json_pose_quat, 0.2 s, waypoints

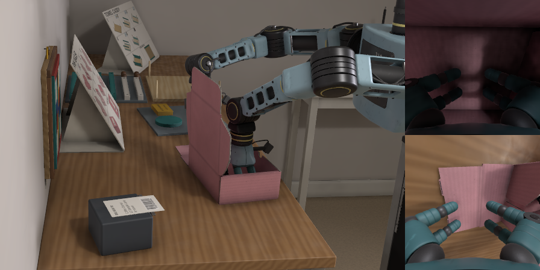R 519 -214 39, -6 33 -94, -18 93 33, 42, tips 18 -30 116, 19 29 117, -19 29 117, -19 -29 117. L 471 55 -4, 0 0 -100, -18 98 0, 33, tips 19 25 109, 19 -24 109, -19 -24 109, -19 25 109. Base. Camera 814 1454 661, -16 -93 -34, -99 15 6
{"right": {"position": [0.519, -0.214, 0.039], "rotation": [0.016, 0.092, -0.981, -0.167], "gripper": 0.042, "thumb": [0.018, -0.030, 0.116], "index": [0.019, 0.029, 0.117], "middle": [-0.019, 0.029, 0.117], "ring": [-0.019, -0.029, 0.117]}, "left": {"position": [0.471, 0.055, -0.004], "rotation": [0.001, -0.093, 0.996, 0.001], "gripper": 0.033, "thumb": [0.019, 0.025, 0.109], "index": [0.019, -0.024, 0.109], "middle": [-0.019, -0.024, 0.109], "ring": [-0.019, 0.025, 0.109]}, "base": [0.000, 0.000, 0.000]}

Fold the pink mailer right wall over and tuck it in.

{"right": {"position": [0.524, -0.238, 0.027], "rotation": [0.017, 0.091, -0.983, -0.160], "gripper": 0.035, "thumb": [0.019, -0.027, 0.111], "index": [0.019, 0.026, 0.112], "middle": [-0.019, 0.026, 0.112], "ring": [-0.019, -0.026, 0.112]}, "left": {"position": [0.470, 0.055, -0.012], "rotation": [-0.001, -0.092, 0.996, 0.001], "gripper": 0.039, "thumb": [0.019, 0.028, 0.112], "index": [0.019, -0.027, 0.112], "middle": [-0.019, -0.027, 0.112], "ring": [-0.019, 0.027, 0.112]}}
